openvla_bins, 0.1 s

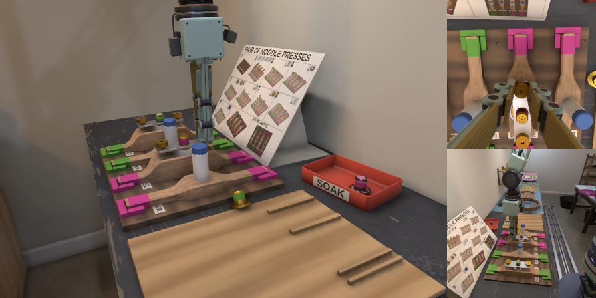R -46 -46 744, 4 93 37, 27 35 -90, 25. Camera 329, -3 -93 -37

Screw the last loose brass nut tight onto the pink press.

128 128 128 129 157 140 23
